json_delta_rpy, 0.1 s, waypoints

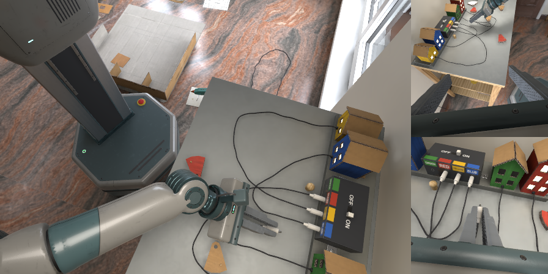R 795 18 50, 69 34 -64, 43 -90 0, 11. L 418 419 273, 46 -58 -67, -74 -67 7, 128. Base. Camera 717 -118 701, -28 30 -91, 74 67 -1

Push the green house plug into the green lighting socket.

{"right": {"position": {"x": 0.9, "y": 48.4, "z": 19.2}, "grip": 0.00}, "left": {"position": {"x": 0.2, "y": 0.4, "z": -0.3}, "rotation": {"roll": 0.0, "pitch": -0.1, "yaw": 0.0}}, "base": {"forward": -0.4, "left": -0.1, "turn_left": 0.0}}
